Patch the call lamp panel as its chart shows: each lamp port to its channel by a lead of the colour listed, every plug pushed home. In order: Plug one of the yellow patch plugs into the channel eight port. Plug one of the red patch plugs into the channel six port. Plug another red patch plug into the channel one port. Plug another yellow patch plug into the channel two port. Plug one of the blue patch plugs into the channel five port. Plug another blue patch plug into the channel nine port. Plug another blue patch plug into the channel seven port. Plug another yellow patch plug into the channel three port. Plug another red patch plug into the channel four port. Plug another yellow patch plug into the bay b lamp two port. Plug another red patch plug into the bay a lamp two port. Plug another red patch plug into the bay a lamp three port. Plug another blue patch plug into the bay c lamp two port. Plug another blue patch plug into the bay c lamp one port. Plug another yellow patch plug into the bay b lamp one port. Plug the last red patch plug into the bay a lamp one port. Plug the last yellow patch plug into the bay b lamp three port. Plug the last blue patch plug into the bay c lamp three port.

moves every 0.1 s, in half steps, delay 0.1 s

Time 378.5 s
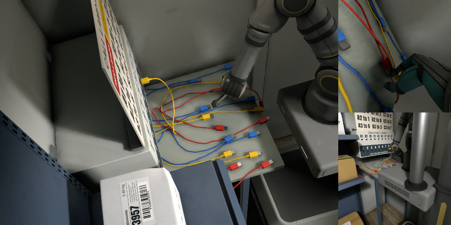C557 R518758429525597506477500597006t513526604i513552606m505536562e551644413

Rt499503501i500494500
Rt499503500i500495500
Rt500504500i501495499
Rt500506500i501493498
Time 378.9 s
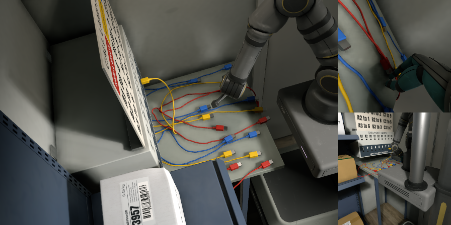C557 R518758429525597506477500597000t512529605i514546606m505536562e551644414

hold
Rt500505500
Rt500507499
Rt500508499
